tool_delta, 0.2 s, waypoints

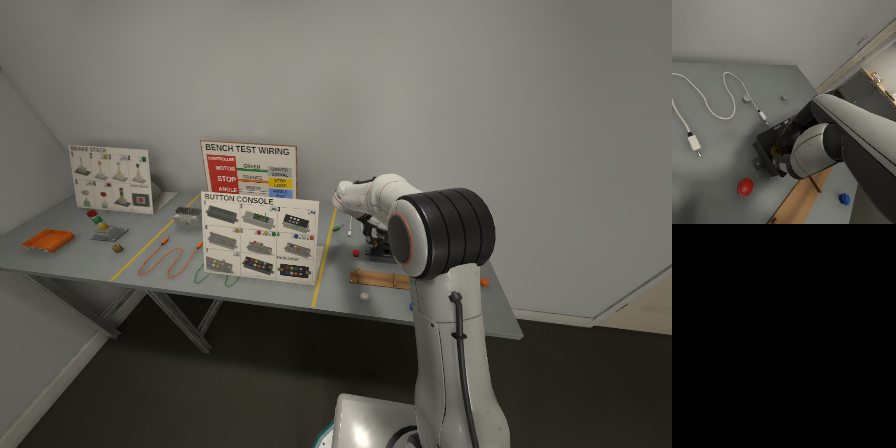R 157 647 638, 1 100 1, 93 -1 37, 5, tips 19 47 177, 26 83 178, 10 63 98, -14 59 88, -31 58 79. Base. Head 8 41. Camera 1578, 0 66 75, 100 0 0

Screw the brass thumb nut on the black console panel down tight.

R501499501500500500495t504499500i497501500m500500499r500500500l500500499 B500500500 E499500
